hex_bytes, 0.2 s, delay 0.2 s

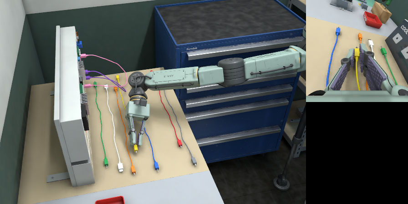R -86 880 880, -3 43 -90, -94 -32 -12, 12. Base. Camera 914, -2 62 78, 100 3 0

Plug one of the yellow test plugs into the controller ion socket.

9BF70673A75F7D185DFFE800800800
